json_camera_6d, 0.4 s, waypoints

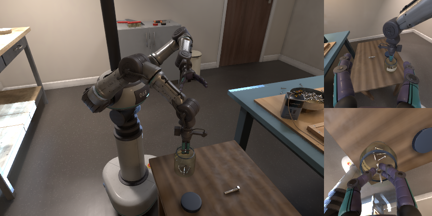R 85 151 760, 1 85 53, -12 53 -84, 5, tips 0 -8 96, 8 7 98, -8 10 97. L 119 -79 803, 16 76 -63, -97 22 2, 83, tips 0 50 96, 8 -49 97, -8 -49 97. Camera 1293, -2 -85 -53
{"right": {"position": [0.085, 0.151, 0.760], "rotation": [0.992, 0.057, -0.110, -0.123, 0.530, -0.839], "gripper": 0.005, "thumb": [0.000, -0.008, 0.096], "index": [0.008, 0.007, 0.098], "middle": [-0.008, 0.010, 0.097]}, "left": {"position": [0.119, -0.079, 0.803], "rotation": [-0.154, -0.608, -0.779, -0.975, 0.223, 0.018], "gripper": 0.083, "thumb": [0.000, 0.050, 0.096], "index": [0.008, -0.049, 0.097], "middle": [-0.008, -0.049, 0.097]}}

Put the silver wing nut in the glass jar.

{"right": {"position": [0.085, 0.151, 0.760], "rotation": [0.992, 0.057, -0.110, -0.123, 0.530, -0.839], "gripper": 0.009, "thumb": [0.000, -0.010, 0.096], "index": [0.008, 0.008, 0.098], "middle": [-0.008, 0.013, 0.097]}, "left": {"position": [0.119, -0.079, 0.803], "rotation": [-0.154, -0.608, -0.779, -0.975, 0.223, 0.019], "gripper": 0.083, "thumb": [0.000, 0.050, 0.096], "index": [0.008, -0.049, 0.097], "middle": [-0.008, -0.049, 0.097]}}
